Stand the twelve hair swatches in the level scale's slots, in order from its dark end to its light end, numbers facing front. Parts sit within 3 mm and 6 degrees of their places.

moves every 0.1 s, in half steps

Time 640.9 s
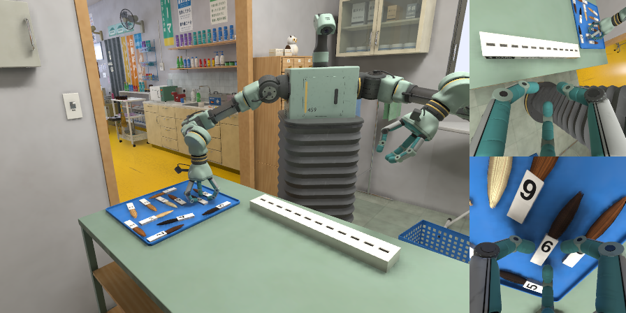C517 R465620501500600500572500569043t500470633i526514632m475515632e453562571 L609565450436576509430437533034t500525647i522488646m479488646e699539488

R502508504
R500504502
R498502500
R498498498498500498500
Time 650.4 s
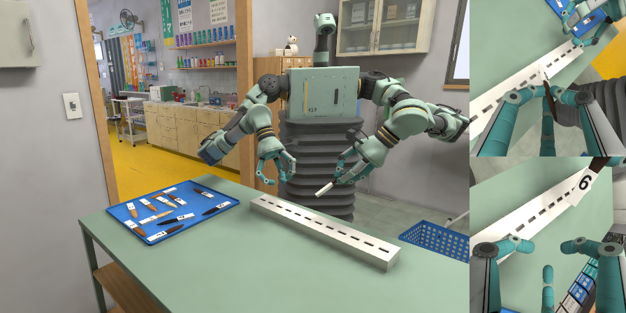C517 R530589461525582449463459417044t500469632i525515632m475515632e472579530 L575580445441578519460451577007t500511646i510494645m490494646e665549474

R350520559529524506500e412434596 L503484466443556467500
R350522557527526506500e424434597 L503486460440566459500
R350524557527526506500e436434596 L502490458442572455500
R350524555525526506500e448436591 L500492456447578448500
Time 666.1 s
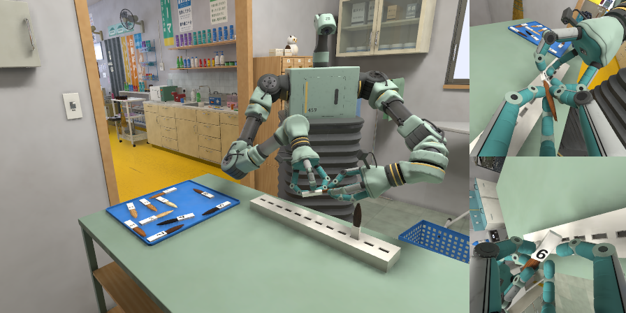C517 R555592448511571430522566571032t500471632i520512631m484512632e498590515 L568589442420542542502432573007t500511647i509494646m490493646e653563478

R459480536509494507500t500498500i506503501m489504501 L508492503490502497500i494507496m506506496
R426486545515490511500i505502501e427462516 L510486503479506492500
R390496552523486516500e393446537 L504480502462512483500
R364506554528482520500e374434557 L496474504448518474500
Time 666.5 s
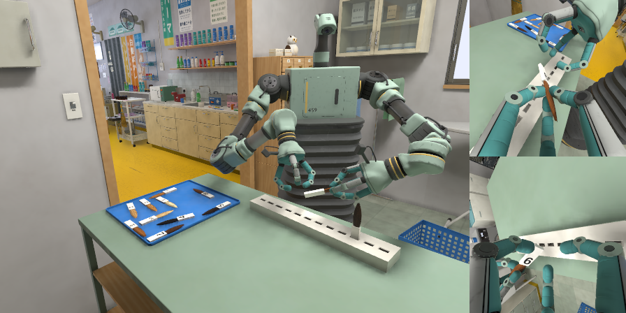C517 R542591455510578438513561578043t500469632i525515632m475515633e487585518 L569587442424553539502442582007t500511647i509494646m489494646e655561477

R350514553532478521500e374428573 L486472505433528466500
R346520551532476521500e385428584 L481472508426536458500
R347524547534474519500e401432587 L476472506424544452500
R349526545534474517500e417436585 L474474506427548448500
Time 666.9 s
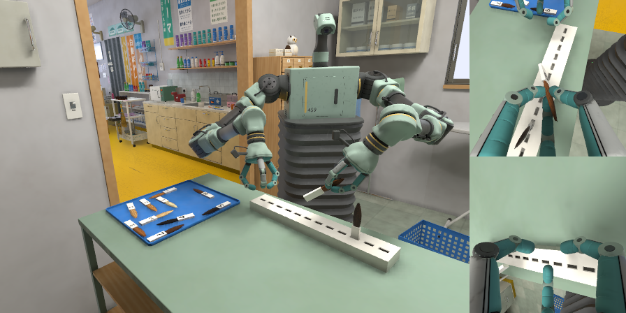C517 R515595464507589456494545589044t500470632i526515632m475515633e466572532 L566584442449583523512480597007t500511647i509494646m489494646e652550473

R349530543534474517500e434440578 L474478506431552446500
R349532541534474517500e448444567 L473482508439556441500
R351536541533474515500e459450558 L473486508444558437500
R351538541533472513500e470460545 L471490509450560434500i495508496m505506497
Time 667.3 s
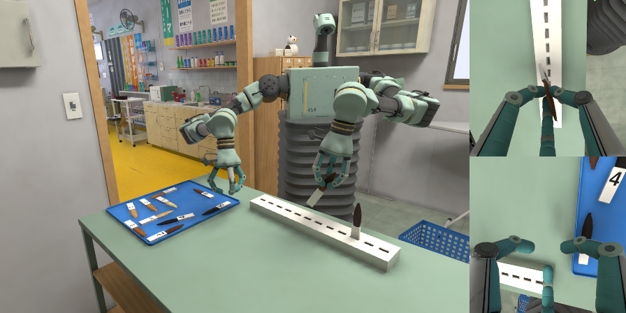C517 R489602471504597475477525594044t500470632i526515632m475515633e456562545 L562582442486599500542506590007t500511647i509494646m489494646e638536469

R351542541533472511500e481472534 L470498507458558431500
R355548539533472511500 L472510506466554433500
R372556533529476510500 L478528506475544442500
R394560529525480508500 L484546505484534455500
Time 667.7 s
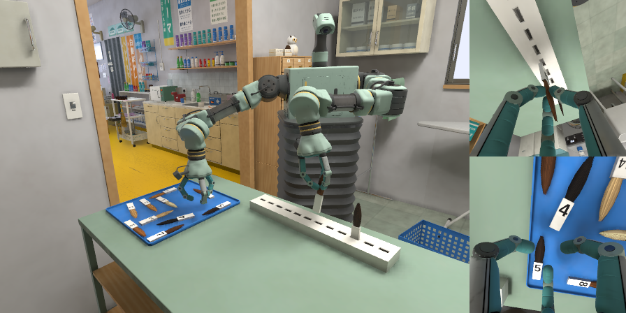C517 R464611477501600494461506592044t500470632i526515632m475515633e453558550 L558585442521596480569500572007t500511647i509494646m489494646e616528473

R433556520516486505500 L492548505492520473500
R465544511 L498540504
R490526505 L502522504498504496500
hold
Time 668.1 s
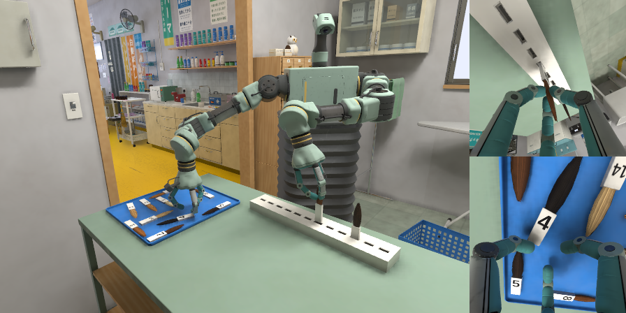C517 R457618479500600500457500590044t500470632i526515632m475515633e454561550 L557591442528593476574495567007t500511647i509494646m489494646e610532476

R502500504
Lm504507496
hold
hold
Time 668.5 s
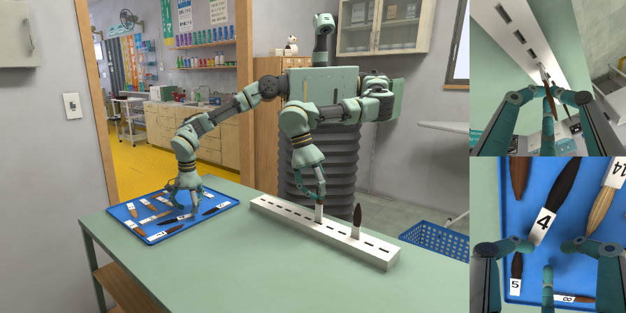C517 R457619480500600500457500590044t500470632i526515632m475515633e454561550 L557591443528593476574496567007t500511647i509494646m489494645e609533476

hold
hold
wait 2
R500488498
R497480492500498500500
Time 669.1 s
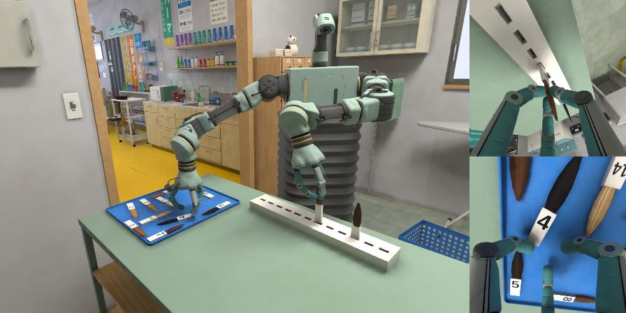C517 R457618479500600500457500590044t500470632i526515632m475515633e454561550 L557591443527593476574496567007t500511647i509494646m489494645e609533476

R486480473 Lt500491495i496508496m504506497
R478486458500496500500
R478498456500496500500
R485508467
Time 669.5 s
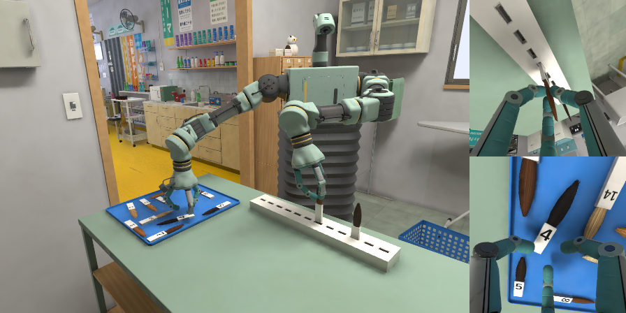C517 R454616473500600500455500589044t500470632i526515632m475515633e456562544 L557591443527593476574496567007t500512646i509495646m489494645e609533476

R493510485
R498508496
R500504502
hold
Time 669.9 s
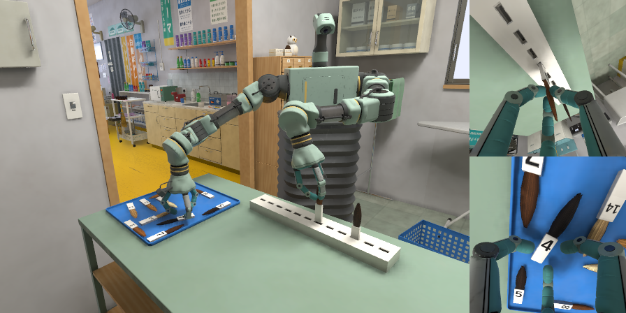C517 R452619471500600500455500589044t500470632i526515632m475515633e457564542 L557591443527593476574496567007t500512646i509495646m489494645e610533476

hold
hold
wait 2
R504496504
hold
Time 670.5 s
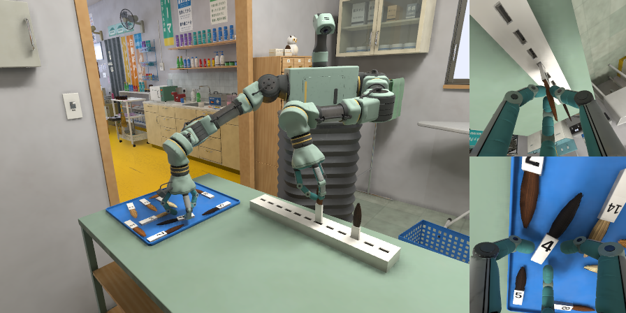C517 R452619471500600500455500589044t500470632i526515632m475515633e457564542 L557591442527593476574496567007t500512646i509495646m489494645e610533476

hold
R504496502
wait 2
R502496502
L504496502
R500500502 L504498500500502504500t500490495m503506498
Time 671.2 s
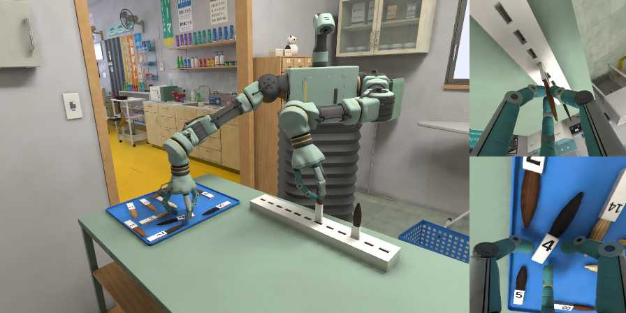C517 R453619471500600500455500589044t500470632i526515632m475515633e457564542 L557591443527593476574496567007t500512646i509495646m489494645e610533476

R500502504 L504502500498504504500
R500504504 L504506500
R502502504 L502510502
R502502502 L502510502
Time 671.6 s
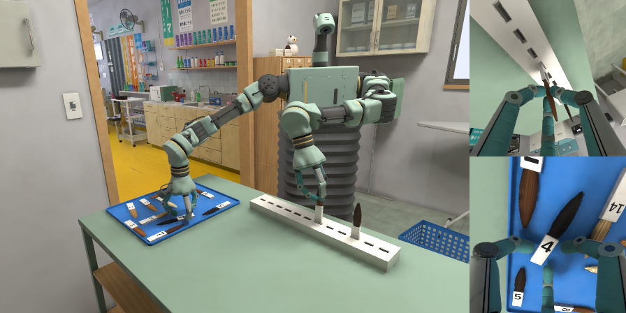C517 R452620471500600500455500589044t500470632i526515632m475515633e458564542 L558593442525593475575497566007t500512646i509495646m489494646e611534475

R502502502500502498500 L502512504
R502502502 L502510504
R502502502502500498500 L502510504
R502502502e509512489 L502510504
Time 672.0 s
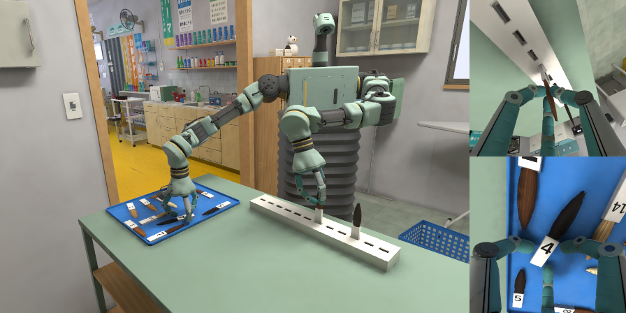C517 R452621471501600500455500590044t500470632i526515632m475515633e458565542 L557595442526593475575497566007t500512646i509495646m489494646e611536475

R502502502e509512489 L502512504
R502502502500500498500e509512491 L502512504
R500502504 L502510502
hold
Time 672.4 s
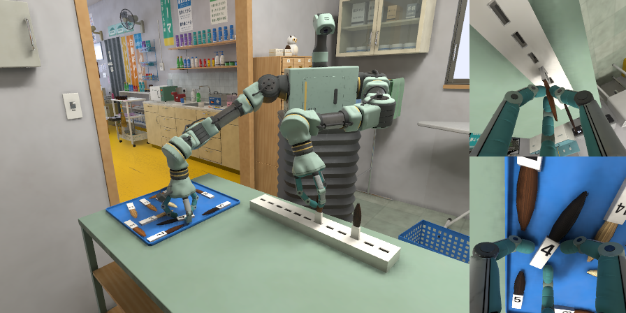C517 R452622471502600501455500589044t500470632i526515632m475515633e459566541 L557598442525593475575497566007t500512646i509495646m489494646e611537476

L504502502
L504500504
hold
hold
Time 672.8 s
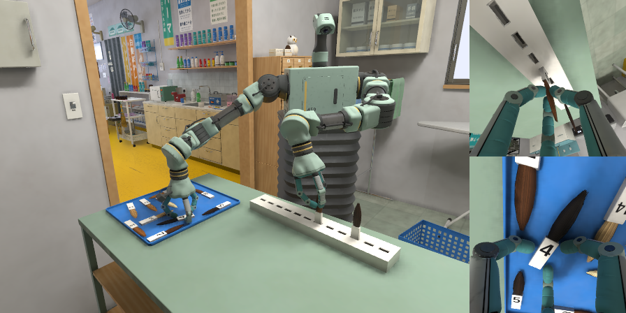C517 R452622471502600501455500589044t500470632i526515632m475515633e459566541 L557598442525593475575497566007t500511646i509495646m489495646e611538476

L502498502
hold
Ri501501501
Li496507497
Ri499499501m502498500 Lt500491496i497506498m503505498
R502500502t500503500i496498500m504497500 Lt500496498i499502499m501502499
Rm504497500 L504500502t500501500i501500500m499500500
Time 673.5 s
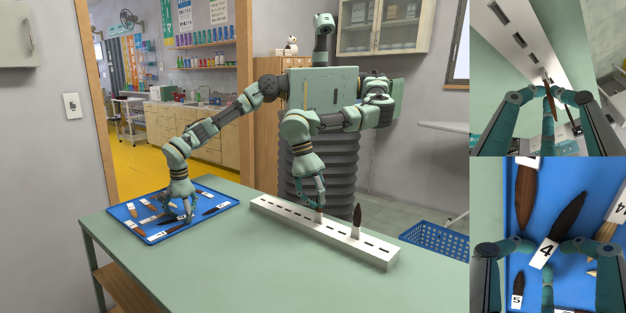C517 R452622471502600501455500589039t500471632i524514632m477513633e459566541 L557598442525593475575497566008t500512647i509494646m489494646e610537476

R504502502t500506500i496498500m504497500 Lt500502500i502499500m498499500
Ri496498501m504498500 Lt500503500i503499500m497499500
Rt500504500m504498500 L504498502t500504500i504498500m496498500
Rt500500501i497498501m504498500 Lt500511499i510495500m491495500
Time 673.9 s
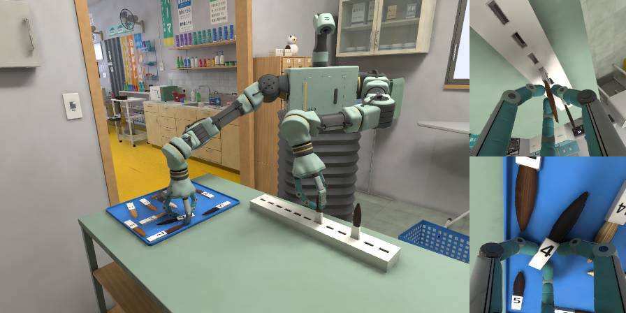C517 R452622471502600501455500589030t500476633i520512632m481511633e459567541 L558598442525593475575497566016t500516647i513493646m485493646e611538476

Rt500498500i496497500m499500500 L502490502t500510500i509495501
Rm499500500 L502484502i507496501m494496501
Ri496497500 L502474502
L502468504500498502500i502499500
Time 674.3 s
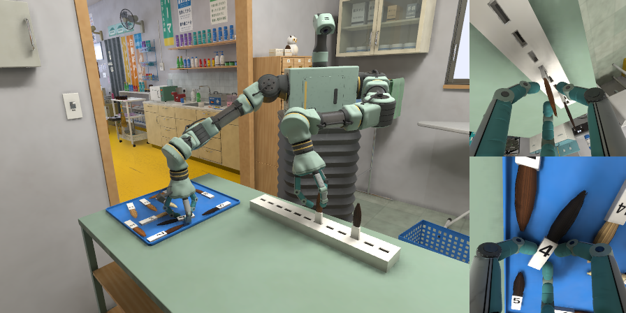C517 R452622471502600501455500589029t500474632i516510632m481511632e459567541 L557596442525593475575497566033t500525647i521488647m478488647e611536476

R502496502t500502500i500499500m501499500 L504458504500496504500i501499500
R504488502t500505499i498499499m504498498 L506450503501494506500
R508470499500506500500t500507498i495497497m507496496 L508442501499488510500
R516446497498514498500i494496496 L510440499497480516500
